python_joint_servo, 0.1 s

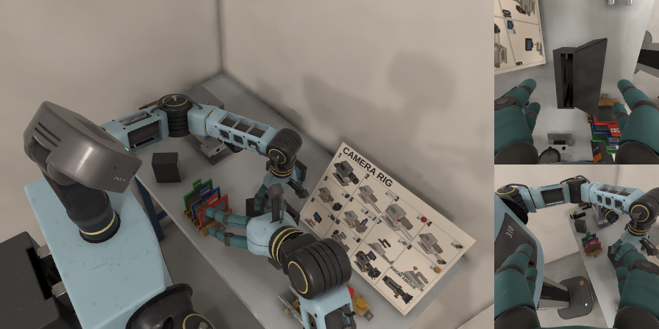R joints 46 59 0 138 128 -81 95, 282 -108 494, 4 84 -54, 96 -18 -22, 112, tips 19 -66 131, 19 66 131, -19 66 131, -19 -66 131. L joints 77 17 -78 86 -104 97 -107, 482 21 210, 0 0 -100, -99 -10 0, 106, tips 19 61 131, 19 -61 131, -19 -61 131, -19 61 131. Torso joints 828. Base. Camera 69 -417 1113, 36 51 -78, 82 -57 0
right.servo_j([0.797, 1.035, -0.002, 2.415, 2.238, -1.417, 1.659])
right.gripper.move(0.112)
right.move_thumb(0.019, -0.066, 0.131)
right.move_index(0.019, 0.066, 0.131)
right.move_middle(-0.019, 0.066, 0.131)
right.move_ring(-0.019, -0.066, 0.131)
left.servo_j([1.337, 0.294, -1.356, 1.499, -1.809, 1.697, -1.876])
left.gripper.move(0.106)
left.move_thumb(0.019, 0.061, 0.131)
left.move_index(0.019, -0.061, 0.131)
left.move_middle(-0.019, -0.061, 0.131)
left.move_ring(-0.019, 0.061, 0.131)
torso.move(0.828)
base.move(0.000, 0.000, 0.000)

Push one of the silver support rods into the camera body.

left.servo_j([1.335, 0.301, -1.356, 1.504, -1.809, 1.696, -1.877])
left.move_ring(-0.019, 0.062, 0.131)
